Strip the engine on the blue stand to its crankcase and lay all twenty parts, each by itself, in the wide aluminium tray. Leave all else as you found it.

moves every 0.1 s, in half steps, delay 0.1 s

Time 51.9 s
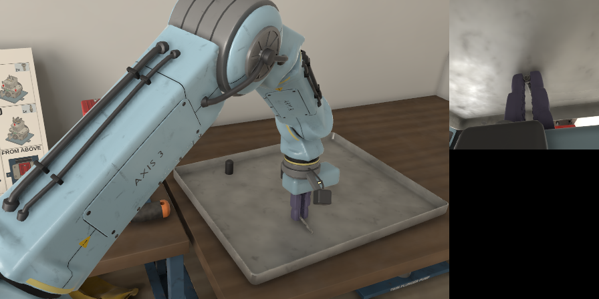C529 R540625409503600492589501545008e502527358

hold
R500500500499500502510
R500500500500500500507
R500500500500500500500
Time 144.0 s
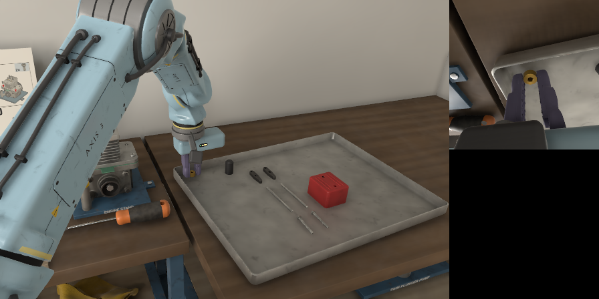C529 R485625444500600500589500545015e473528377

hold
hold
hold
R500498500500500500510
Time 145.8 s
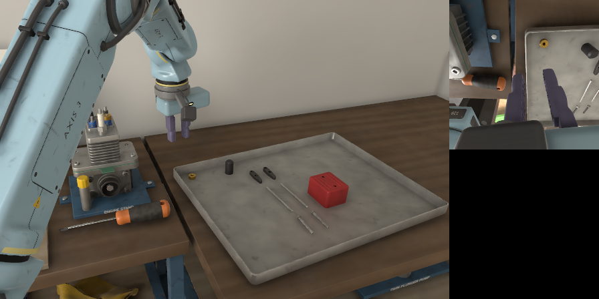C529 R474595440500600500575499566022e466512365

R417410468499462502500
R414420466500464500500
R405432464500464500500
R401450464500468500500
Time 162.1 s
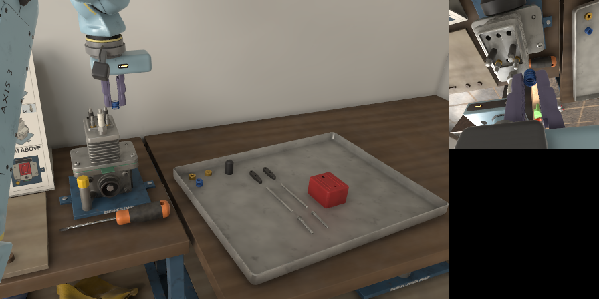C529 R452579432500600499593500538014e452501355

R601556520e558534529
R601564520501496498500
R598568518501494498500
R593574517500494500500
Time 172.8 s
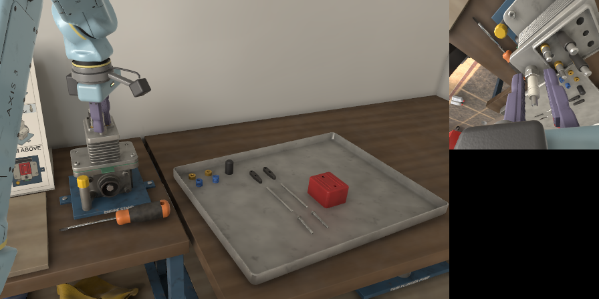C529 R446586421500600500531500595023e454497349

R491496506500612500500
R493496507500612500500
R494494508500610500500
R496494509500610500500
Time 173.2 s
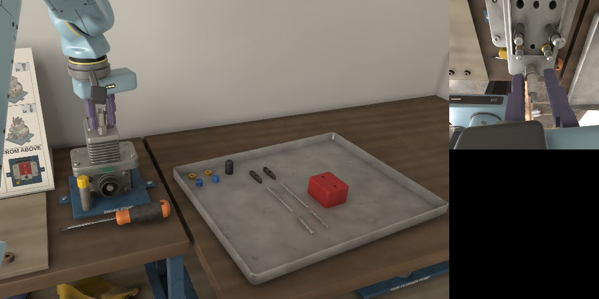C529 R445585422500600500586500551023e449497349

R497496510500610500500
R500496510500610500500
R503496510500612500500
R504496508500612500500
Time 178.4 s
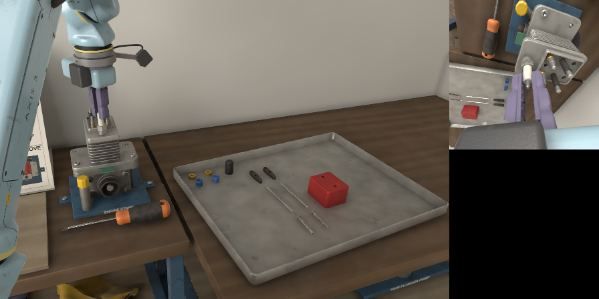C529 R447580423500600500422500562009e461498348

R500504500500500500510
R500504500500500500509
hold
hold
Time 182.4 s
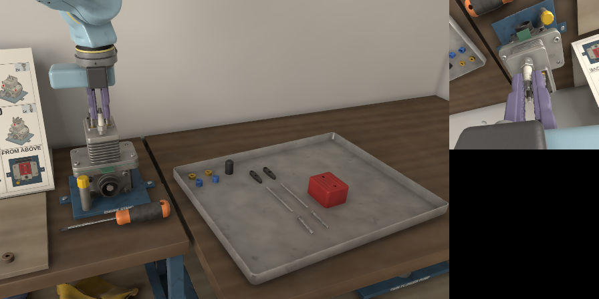C529 R448581424500600500403500475009e425500351

R500500503500432500500
R499500504500402500500
R498500503500390500500
R498500503500388500500
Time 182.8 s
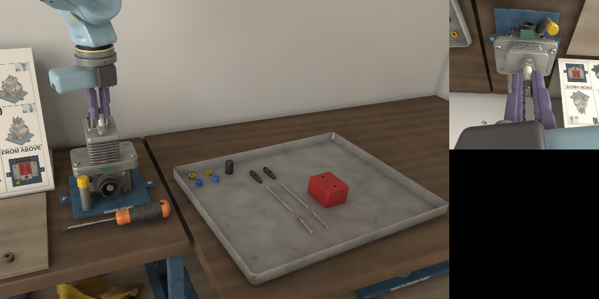C529 R447581424500600500437500422009e430499350

R498500503500390500500
R497500500501390498500
R497500500501390498500
R497500500500388500500
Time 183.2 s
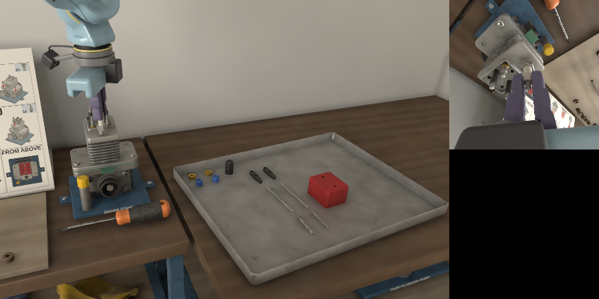C529 R446581425500600500514500401009e436498350

R498502499500388500500
R498502499501390498500
R500502497501390498500
R500502497500390500500
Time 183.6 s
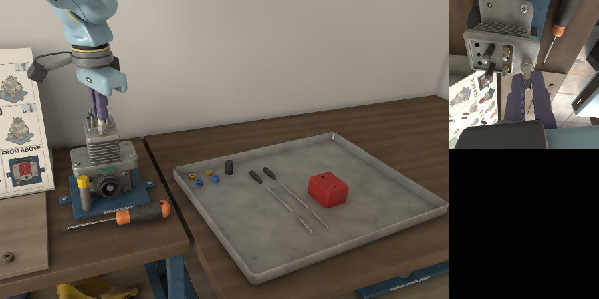C529 R446581424500600500576500435009e440497349

R500502497500390500500
R502502497501388498500
R502502497501388498500
R502502497500390500500
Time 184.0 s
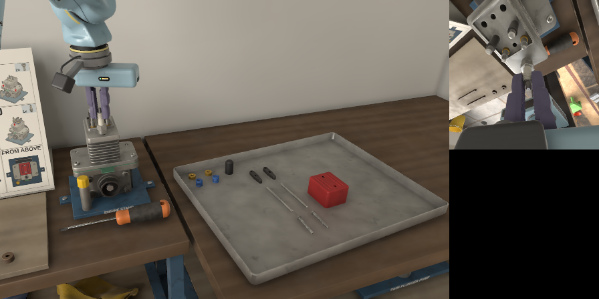C529 R445581423500600500599500512009e445497348

R504502498500392500500e531500498
R504502498500390500500
R506502499502388501500
R506502499500388500500
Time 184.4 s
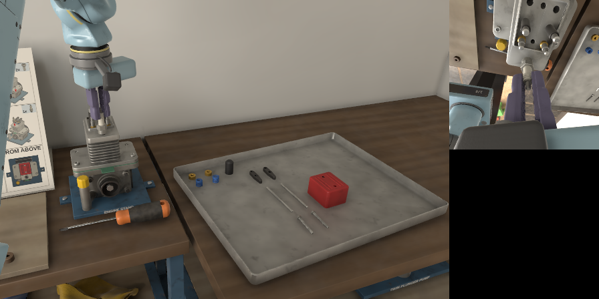C529 R446580422500600500559500581009e451497348

R506504499500390500500
R504504501500390500500
R506504502500390500500
R506504502500392500500
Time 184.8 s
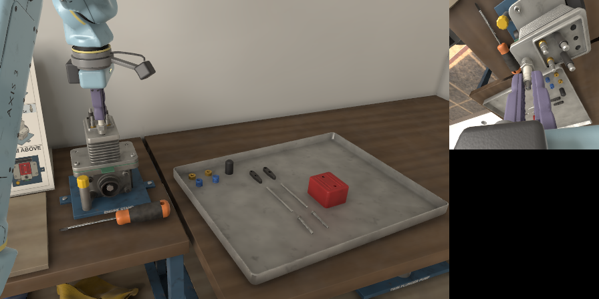C529 R447580422500600500480500598009e456497348

R505504503500390500500
R503504502500414500500
R502504501500458500500
R502504501500490500500
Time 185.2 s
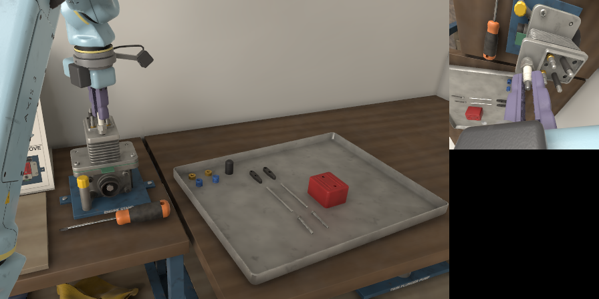C529 R447580423500600500422500563009e461498348

hold
hold
R500500500500500500500
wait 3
R500500500500500500510
R500500500500500500509
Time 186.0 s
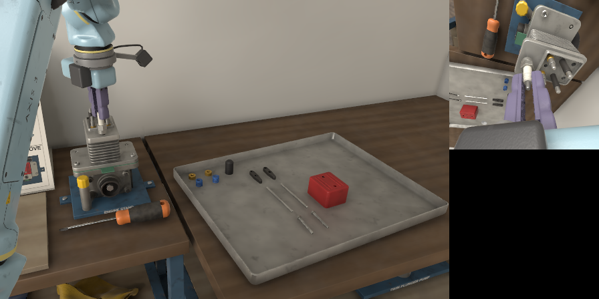C529 R447580423500600500421500561009e461498348

hold
hold
R500500500500518500500
R500502497500556500500
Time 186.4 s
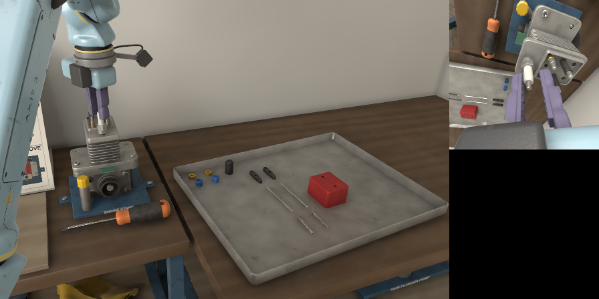C529 R448580423500600500421500561018e461498348

R499504494500586500500
R497502493500600500500
R495500497500604500500
R493500500500606500500
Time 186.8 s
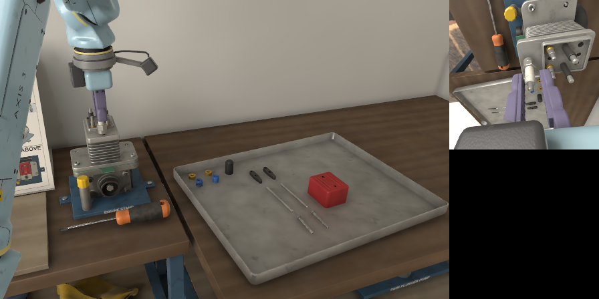C529 R447581422500600500465500594018e458497348

R493500500500604500500
R493498503500606500500
R493500503500606500500
R495500504500606500500
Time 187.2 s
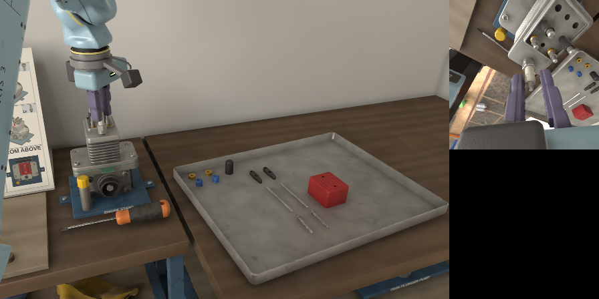C529 R446581422500600500543500590018e452496347

R495500504500606500500
R497500508500610500500
R497500508500610500500
R500500507500612500500
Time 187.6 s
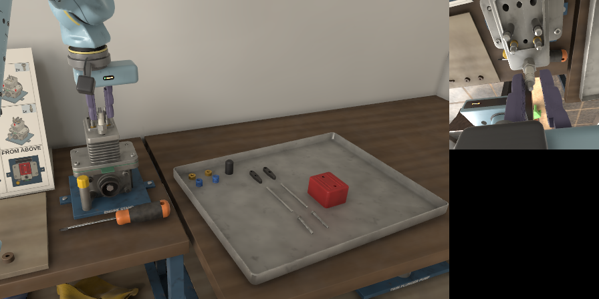C529 R445581423500600500595500533018e447496348

R501500506500610500500
R503500507500610500500
R503500507499610502500
R504500505499610502500
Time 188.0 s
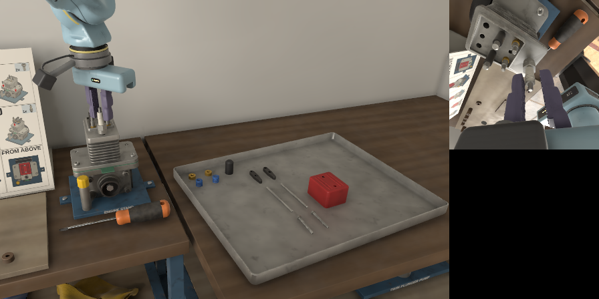C529 R445581424500600501587500452018e441497349

R507500505500610500500
R506500502500608500500
R506500502499608502500
R507500500499610502500
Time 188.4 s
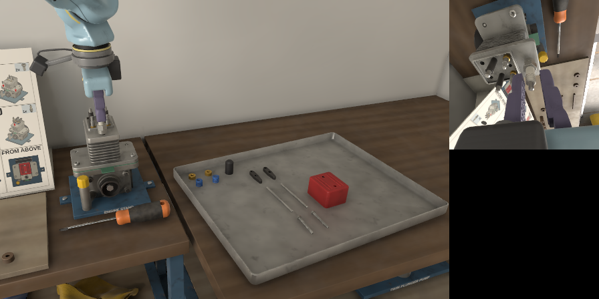C529 R446581425500600500524500403018e436498350

R508500499500610500500e480504503
R507500497500610500500
R505500496500612500500
R503502495500610500500
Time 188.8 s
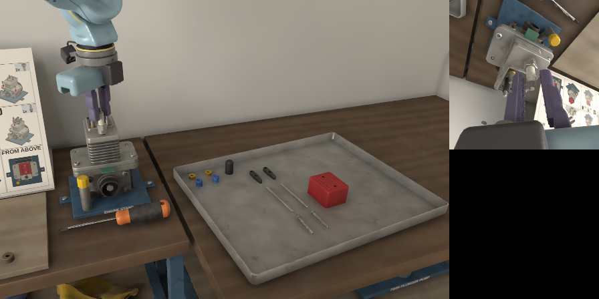C529 R448581425500600500437500423018e430499351

R502500494500606500500
R501500496500572500500
R495500497500530500482
hold
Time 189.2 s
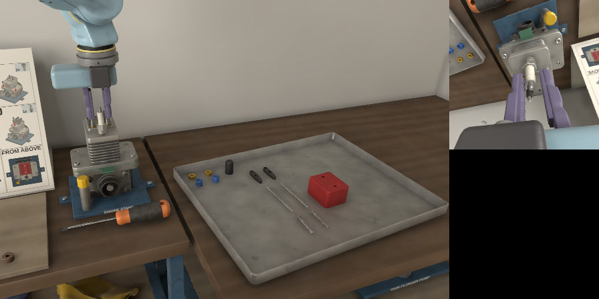C529 R448581424500600500404500473018e425500351

hold
hold
hold
hold
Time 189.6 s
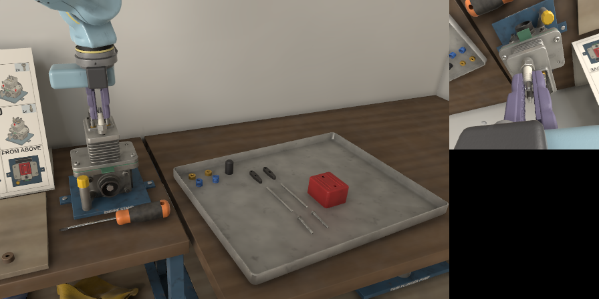C529 R448581424500600500403500476010e425500351

R500500500500496500500
R500500500500464500500
R499500502500420500500
R498500503500396500500
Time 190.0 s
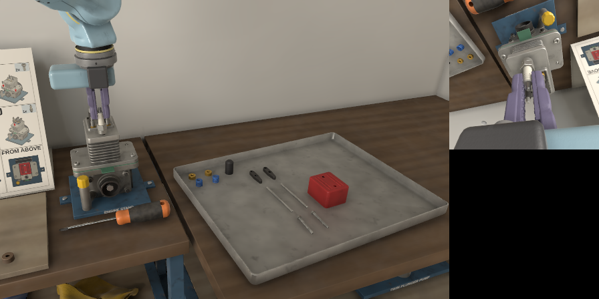C529 R448581424500600500406500465009e426500351

R498500503500390500500
R499500502500390500500
R497500500500390500500
R497500500500390500500
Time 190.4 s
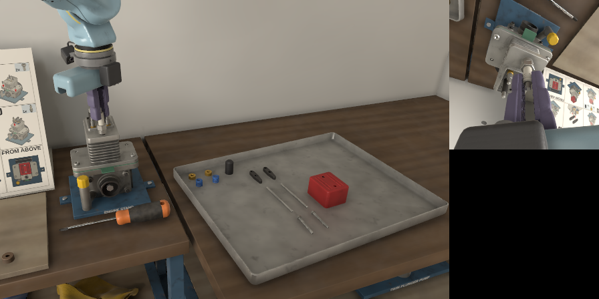C529 R447581424500600500460500409009e432498350

R497500500500390500500
R498500499501388498500
R498500499501390498500
R498500499500390500500
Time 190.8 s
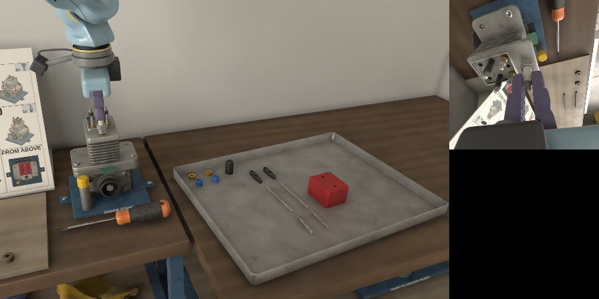C529 R446581424500600500549500413009e439497349

R500502497501388498500
R500502497501390498500
R501502498500390500500
R501502498500390500500
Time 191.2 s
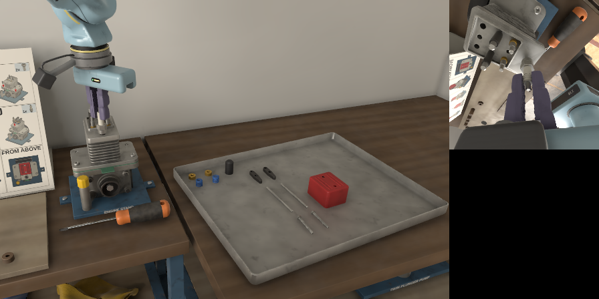C529 R445581424500600500595500468009e443497349

R502502497501390498500
R502502497500392500500
R504502498500388500500
R504502498502390501500
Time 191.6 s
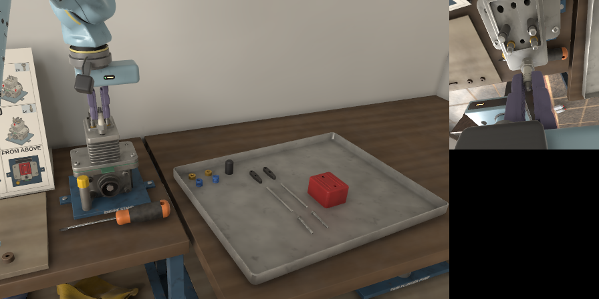C529 R446581423500600499588500547009e448496348

R504502498500390500500e531502498
R504502501500390500500
R504502501502388501500
R504504501500390500500
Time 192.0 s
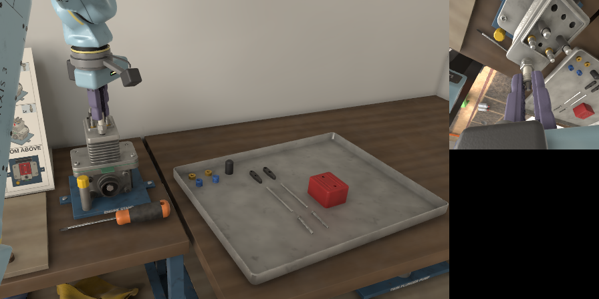C529 R446581422500600500525500597009e454497348

R504504501500388500500
R503504502500392500500
R503504502500394500500
R503504502500426500500
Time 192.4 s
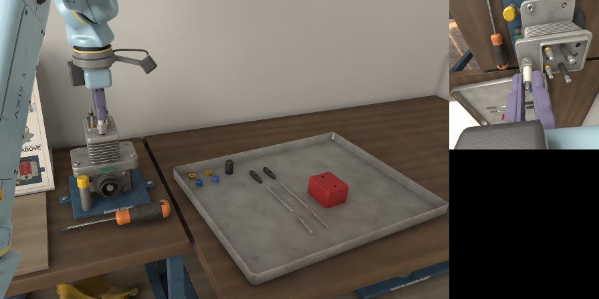C529 R447580423500600500446500584009e459498348

R502504501500470500500
hold
hold
R500500500500500500500
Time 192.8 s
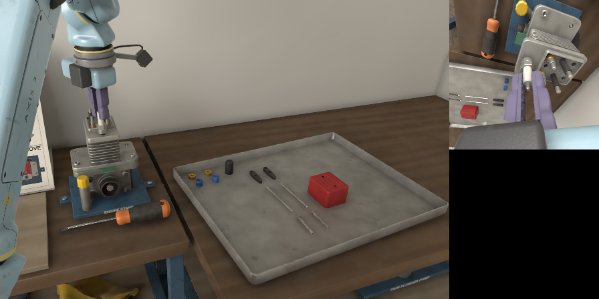C529 R447580423500600500421500562009e461498348

hold
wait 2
R500500500500500500510
R500500500500500500509
hold
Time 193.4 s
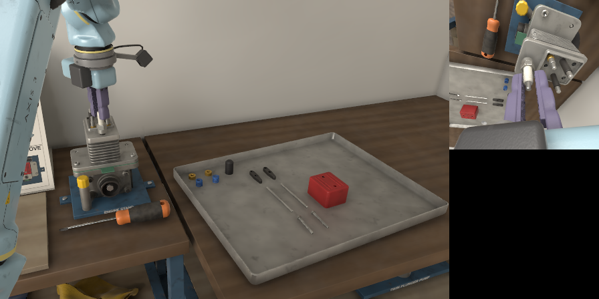C529 R448580423500600500421500562018e461498348

hold
R500500500500512500500
R500502497500550500500
R499504492500586500500
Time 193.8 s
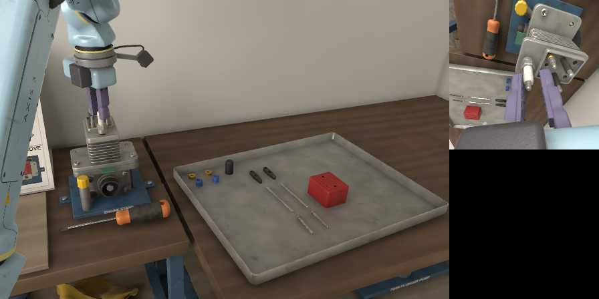C529 R448580423500600500427500568018e461498348

R497502493500602500500
R495500497500604500500
R493500500500602500500
R493500500500606500500
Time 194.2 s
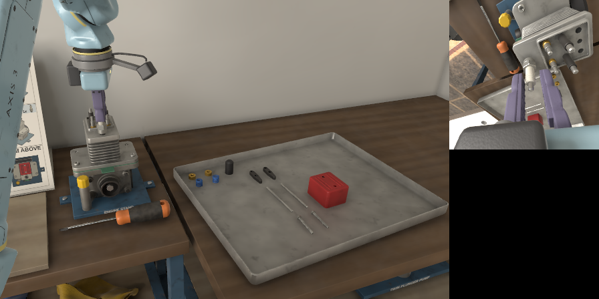C529 R447581422500600500493500600018e456497347

R493498503500604500500
R495500504500606500500
R495500504500606500500
R495500504500608500500
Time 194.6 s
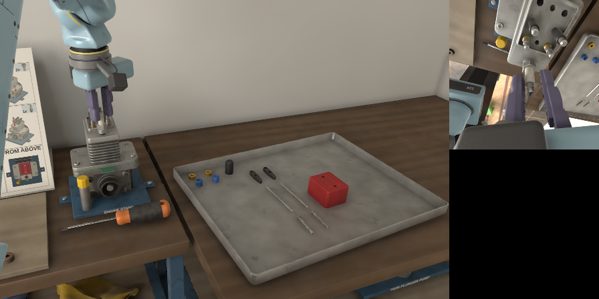C529 R446581422500600500566500576018e451496347

R495500507500610500500
R497500508500610500500
R500500507500610500500
R501500506500612500500
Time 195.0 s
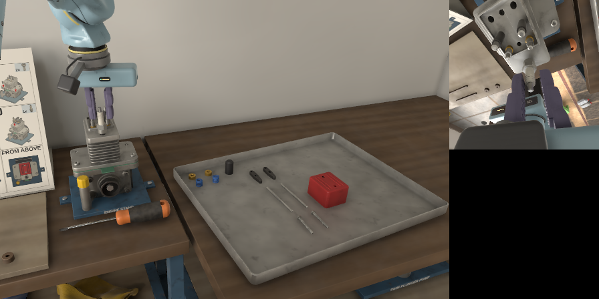C529 R445581423500600500600500504018e445497348

R503500507500610500500
R503500507499610502500
R504500505499610502500
R507500505500612500500
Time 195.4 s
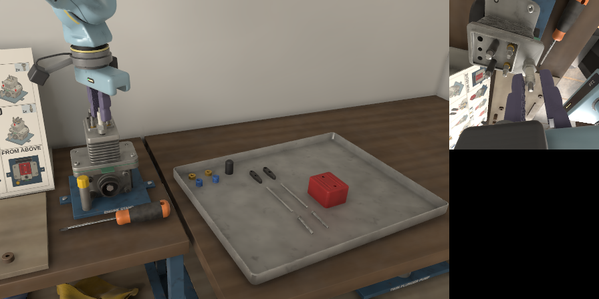C529 R445581425500600500571500429018e440497349

R507500505500612500500
R506500502500610500500
R507500500499610502500
R507500497499610502500
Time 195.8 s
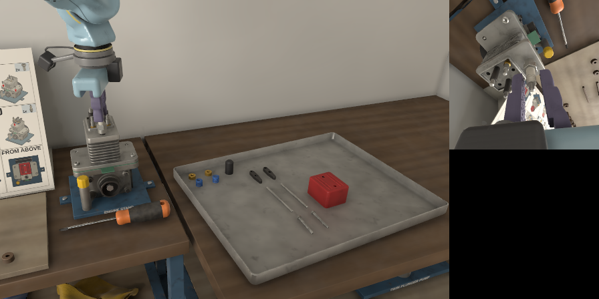C529 R447581425500600500496500400018e435498350

R507500497500610500500e480504501
R505500496500612500500
R505500496500610500500
R503500495500608500500
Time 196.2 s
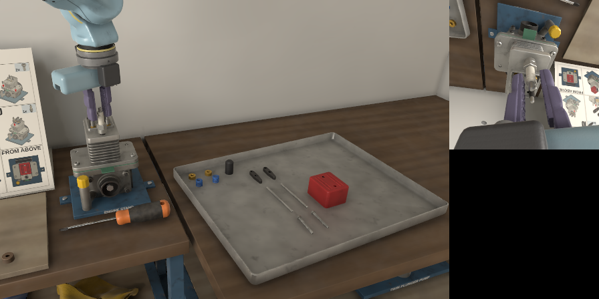C529 R448581425500600500417500444018e428500351

R499500494500576500500
R496500495500532500482
hold
hold
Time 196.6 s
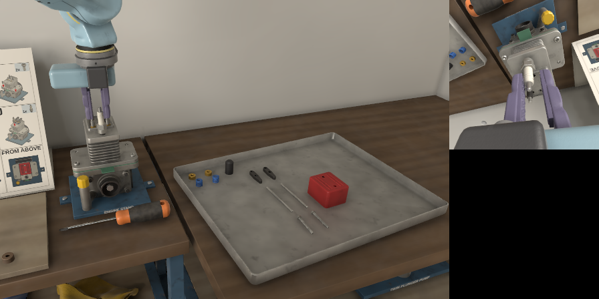C529 R448581424500600500403500476016e425500351

hold
R500500500
hold
hold
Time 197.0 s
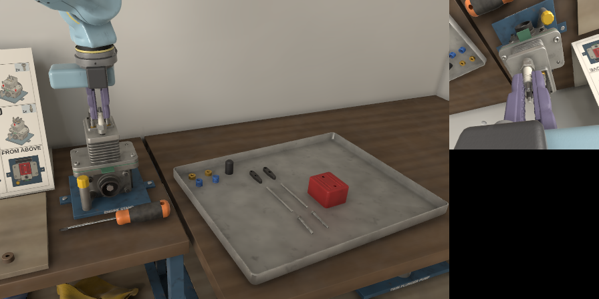C529 R448581424500600500403500475009e425500351

R500500503500468500500
R500500503500424500500
R498500503500396500500
R498500503500388500500
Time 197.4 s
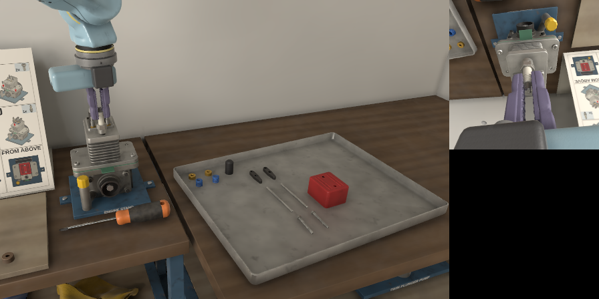C529 R447581424500600500418500443009e427500351

R498500503500388500500
R496500502500390500500
R497500500501388498500
R497500500501390498500
